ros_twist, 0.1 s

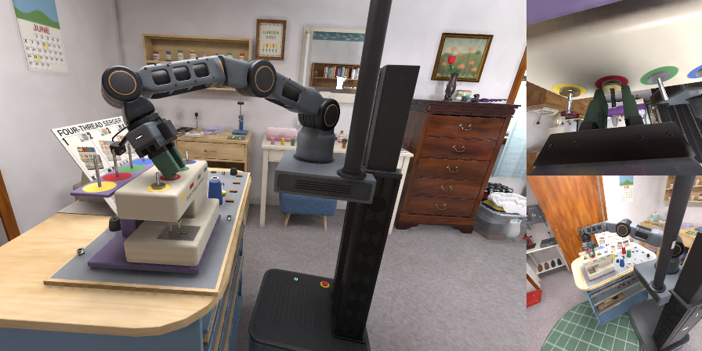R 370 474 227, -50 -8 -86, 17 -99 0, 25. Base. Camera 71 963 406, 18 -93 -33, -98 -20 5

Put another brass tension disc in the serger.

twist: {linear: {x: 0.001, y: 0.000, z: -0.003}, angular: {x: 0.00, y: 0.00, z: 0.00}}
gripper: {position: 0.036}
cmd_vel: {linear: {x: 0.000, y: 0.000}, angular: {z: 0.00}}
